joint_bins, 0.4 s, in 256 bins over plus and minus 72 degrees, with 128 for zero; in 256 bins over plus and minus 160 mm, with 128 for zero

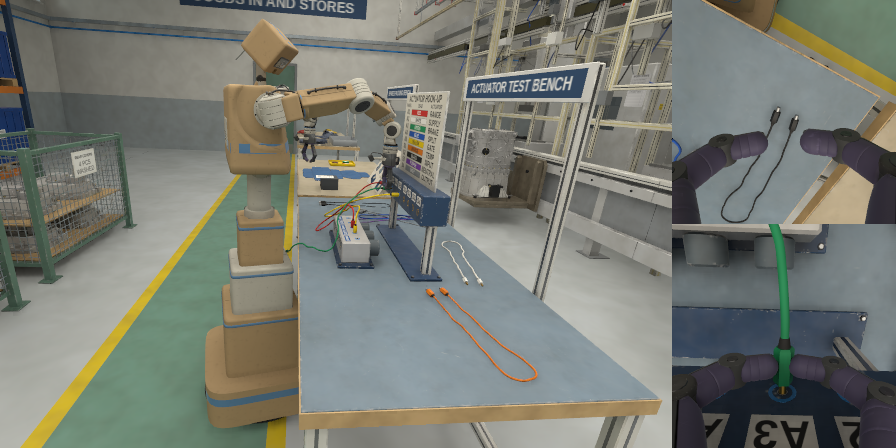R joints 106 1 -130 57 -64 35 71, 495 -170 218, -2 1 -100, 22 98 0, 7, tips 0 -12 129, 0 11 132. L joints 113 61 -110 127 -84 9 82, 302 361 239, 0 -1 -100, -29 96 -1, 22, tips 0 19 130, 0 -19 131. Torso joints 594. Base. Camera -173 -1513 550, 31 90 -32, 95 -31 5

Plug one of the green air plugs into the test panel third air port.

127 125 124 120 129 133 125 0 128 134 124 128 120 122 128 128 128 128 128 128 128 44 128 128 128 128 128 128 128 128 128 128
